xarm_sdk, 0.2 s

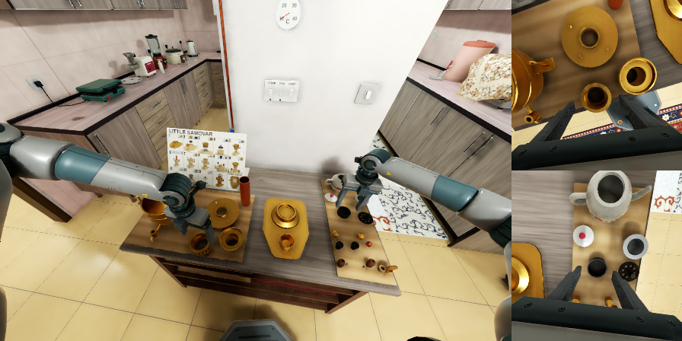R 576 -431 872, 0 1 -100, -26 -97 -1, 73. L 447 197 902, 0 0 -100, -34 -94 0, 106. Camera 139 -5 1510, 73 -3 -68, -4 -100 0
right.set_servo_cartesian([575.8, -431.2, 872.3, -179.7, 0.2, -14.9])
right.set_gripper_position(486)
left.set_servo_cartesian([447.0, 197.3, 902.3, -179.8, 0.0, -19.9])
left.set_gripper_position(701)

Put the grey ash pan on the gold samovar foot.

right.set_servo_cartesian([576.2, -431.6, 860.1, -180.1, -0.3, -14.9])
left.set_servo_cartesian([446.9, 197.3, 902.3, -179.8, 0.0, -19.8])
